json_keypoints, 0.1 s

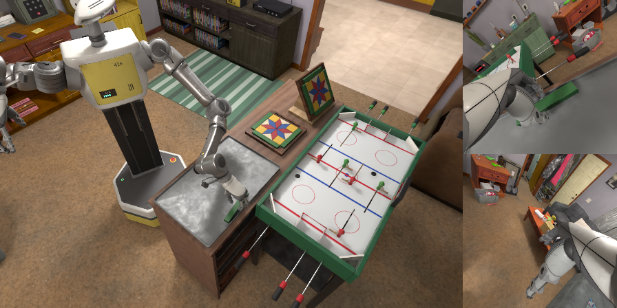R 376 -369 436, -1 0 -100, 91 -42 0, 104, tips 9 -10 133, 25 112 135, 7 113 135, -11 113 131. L 759 283 33, 2 1 -100, -86 -51 -2, 32, tips 15 -27 134, 26 -75 135, 7 -75 135, -10 -43 71. Base. Camera 1293 -21 1129, -56 30 -77, 46 89 0
{"right": {"points": [376.5, -368.9, 556.4, 319.7, -342.9, 436.7, 432.0, -394.9, 436.1], "thumb": [8.8, -10.0, 133.1], "index": [24.9, 112.3, 134.9], "middle": [6.5, 112.7, 135.3], "ring": [-11.4, 113.1, 131.3]}, "left": {"points": [757.1, 281.3, 152.8, 737.2, 269.3, 32.2, 781.7, 295.9, 33.4], "thumb": [14.7, -26.8, 134.0], "index": [26.0, -75.0, 135.1], "middle": [6.9, -74.8, 135.3], "ring": [-10.5, -43.5, 71.1]}, "base": [0.0, 0.0, 0.000]}

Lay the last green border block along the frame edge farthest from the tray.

{"right": {"points": [376.6, -369.1, 556.3, 319.8, -343.1, 436.6, 432.0, -395.0, 436.0]}, "left": {"points": [754.0, 279.5, 152.4, 734.1, 267.4, 31.9, 778.3, 294.0, 33.0], "thumb": [14.8, -26.9, 133.9], "index": [26.0, -75.1, 135.1], "middle": [6.9, -74.7, 135.3], "ring": [-10.5, -43.4, 70.7]}, "base": [0.0, -0.1, 0.000]}
